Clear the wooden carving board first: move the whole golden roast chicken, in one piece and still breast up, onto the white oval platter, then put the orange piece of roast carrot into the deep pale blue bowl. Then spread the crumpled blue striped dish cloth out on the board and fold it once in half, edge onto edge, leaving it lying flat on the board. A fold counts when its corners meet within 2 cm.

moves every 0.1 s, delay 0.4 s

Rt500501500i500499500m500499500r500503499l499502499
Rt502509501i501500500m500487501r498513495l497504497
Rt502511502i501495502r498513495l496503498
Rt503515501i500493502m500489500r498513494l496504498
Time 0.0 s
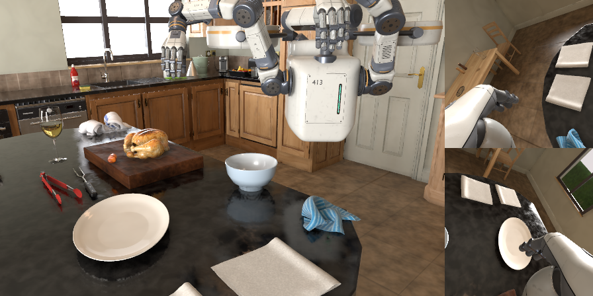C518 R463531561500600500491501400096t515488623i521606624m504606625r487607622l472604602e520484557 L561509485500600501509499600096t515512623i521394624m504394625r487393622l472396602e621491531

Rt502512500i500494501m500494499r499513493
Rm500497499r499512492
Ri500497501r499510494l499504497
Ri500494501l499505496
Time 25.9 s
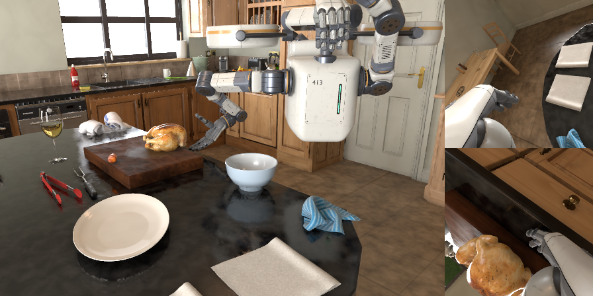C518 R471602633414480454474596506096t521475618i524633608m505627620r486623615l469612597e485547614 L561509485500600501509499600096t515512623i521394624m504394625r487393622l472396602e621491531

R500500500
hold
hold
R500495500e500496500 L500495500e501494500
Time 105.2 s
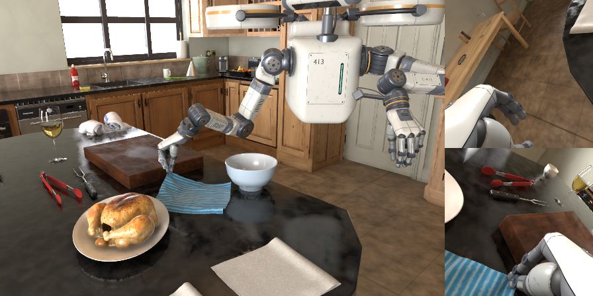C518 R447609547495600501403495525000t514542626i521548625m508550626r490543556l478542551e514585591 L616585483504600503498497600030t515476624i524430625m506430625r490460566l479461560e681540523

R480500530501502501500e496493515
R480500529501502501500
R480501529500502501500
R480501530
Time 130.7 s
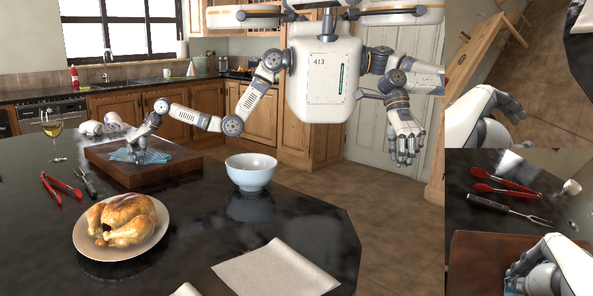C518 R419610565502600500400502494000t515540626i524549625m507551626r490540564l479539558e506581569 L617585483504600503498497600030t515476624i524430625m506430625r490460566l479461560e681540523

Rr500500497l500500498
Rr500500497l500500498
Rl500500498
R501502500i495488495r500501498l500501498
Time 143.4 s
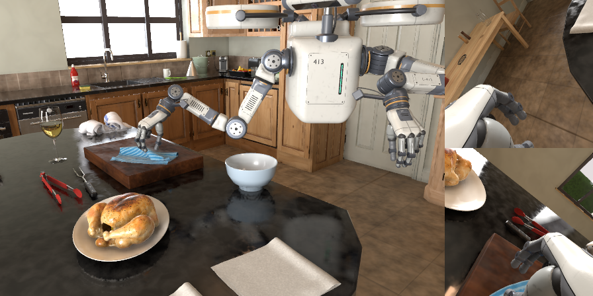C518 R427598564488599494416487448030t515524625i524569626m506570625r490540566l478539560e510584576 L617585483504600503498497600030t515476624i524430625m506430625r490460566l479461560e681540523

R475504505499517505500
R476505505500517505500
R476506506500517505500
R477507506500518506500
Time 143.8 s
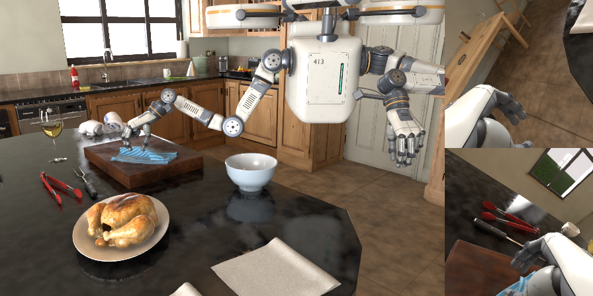C518 R414599566480598494407479471030t515524625i524569626m506570625r490540566l478539560e507582572 L617585483504600503498497600030t515476624i524430625m506430625r490460566l479461560e681540523

R477507506500518506500
R479506505500516505500
R482505504500513504500
R488504503500509503500
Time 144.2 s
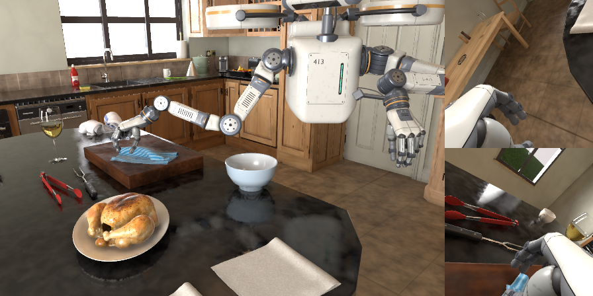C518 R403601569472596500404472496030t515524625i524569626m506570625r490540566l478539560e505579567 L617585483504600503498497600030t515476624i524430625m506430625r490460566l479461560e681540523

R494502501
hold
hold
hold
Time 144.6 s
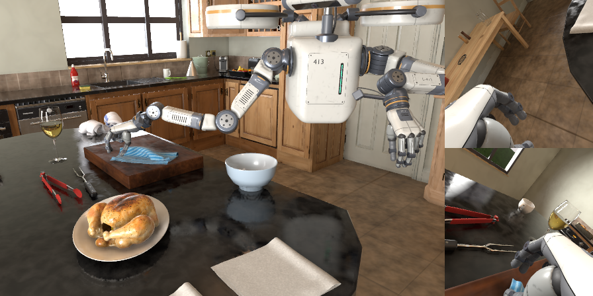C518 R395603571467594505407466516030t515524625i524569626m506570625r490540566l478539560e501575562 L617585483504600503498497600030t515476624i524430625m506430625r490460566l479461560e681540523

R500506502
R500511504
R500511504
R500509502
R500508501
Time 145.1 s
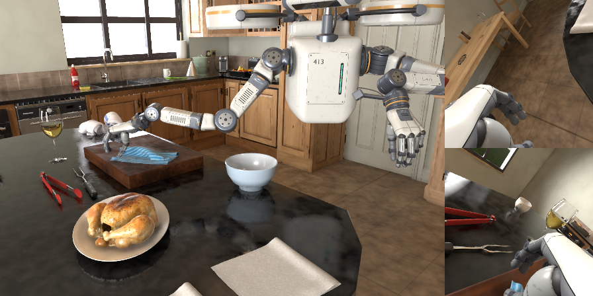C518 R395603571466594506407466516030t515524625i524569626m506570625r490540566l478539560e501575563 L617585483504600503498497600030t515476624i524430625m506430625r490460566l479461560e681540523

R500507501
hold
Rt499500500
Rt499499500
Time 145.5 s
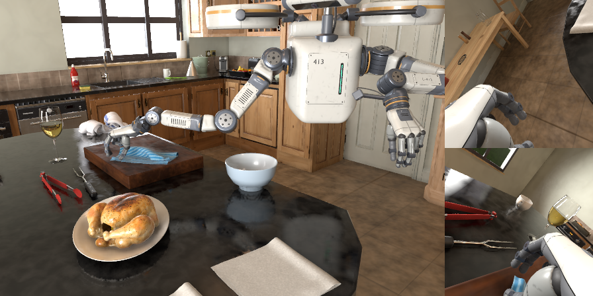C518 R395608573466594506407466515030t515524625i524569626m506570625r490540566l478539560e501576564 L617585483504600503498497600030t515476624i524430625m506430625r490460566l479461560e681540523

hold
R499503500
R498503499t498499500
R497503498t498499500
R495503498
R494503499
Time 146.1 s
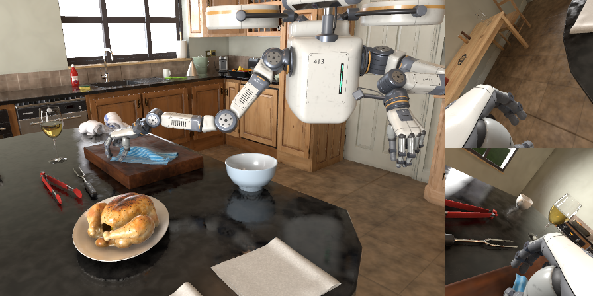C518 R395608573466594506407466516030t516525624i524569626m506570625r490540566l478539560e501576564 L617585483504600503498497600030t515476624i524430625m506430625r490460566l479461560e681540523

R493503499
R493503500t501499500
hold
hold
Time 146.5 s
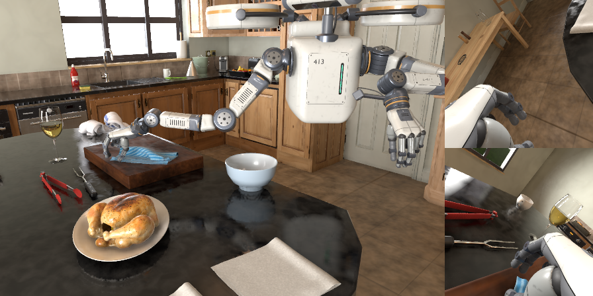C518 R393608572466594506407466516030t514524624i524569626m506570625r490540566l478539560e499574564 L617585483504600503498497600030t515476624i524430625m506430625r490460566l479461560e681540523

hold
R502495499t501504501i500494500m500495500
R504488500500500499500
R510488504500498494500t501505500i500494500m500495500
R517493506499496487500i500498500m500499500
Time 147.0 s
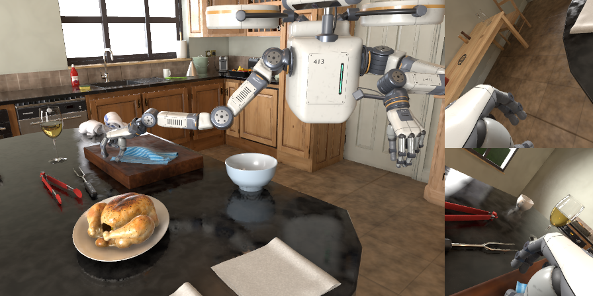C518 R391608573466594506407466516031t514524624i524569626m506570625r490540566l478539560e498573565 L617585483504600503498497600030t515476624i524430625m506430625r490460566l479461560e681540523

R520497508498495484500t501508498i500496499m500497499r500500499l500500499
R520498508498494485500t500502500i500499500m500498500r500499500l501500500
R520500507498494486500t500506499i499496499m500497499r500500499l500500499
R518502506498496487500t499497500i500501500m500501500r500500501l500500501e495495501
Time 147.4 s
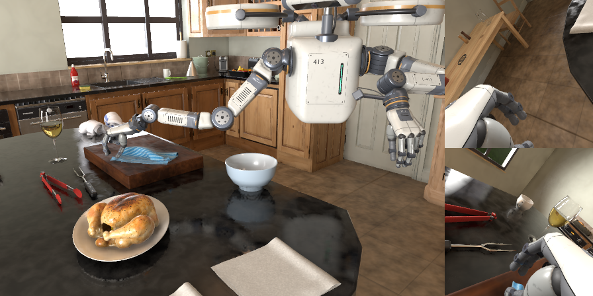C518 R396605574476597504404475513020t515529624i524563626m506564625r490540566l478539560e498573565 L617585483504600503498497600030t515476624i524430625m506430625r490460566l479461560e681540523

R512507505499498492500t500499500m500500501
R506511502m500500501
R503512501
R501509501
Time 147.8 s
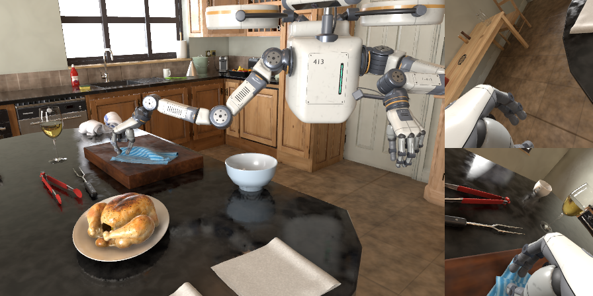C518 R404605577494600501400494507013t515534624i523560625m506562625r490540566l479539559e496572567 L617585483504600503498497600030t515476624i524430625m506430625r490460566l479461560e681540523

R500505500
hold
hold
R498500500500501500500
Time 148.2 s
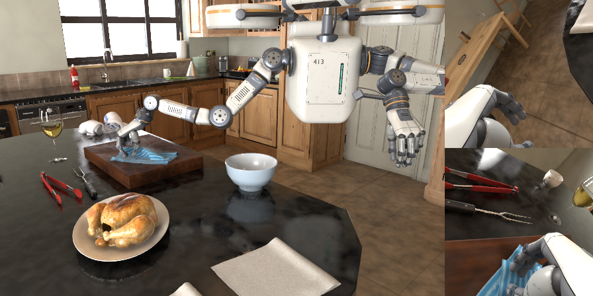C518 R407609578499600500400499506016t515532624i524562625m506562626r490540567l478539560e497573567 L617585483504600503498497600030t515476624i524430625m506430625r490460566l479461560e681540523

R497500500500503500500
R497500500500504500500
R496500500500503500500
R496500500500503500500
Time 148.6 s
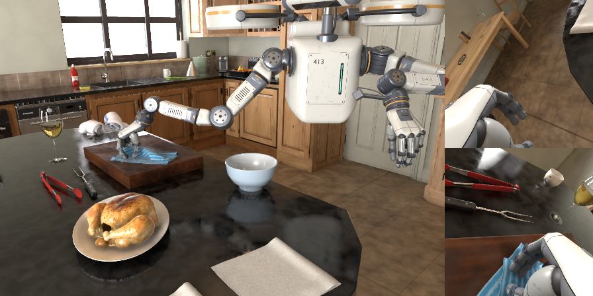C518 R407610578499600500400499507016t515532624i524562625m506562626r490540567l478539560e497573567 L617585483504600503498497600030t515476624i524430625m506430625r490460566l479461560e681540523

R497500500500504500500
R497500500500504500500
R497500500500503500500
R498500500
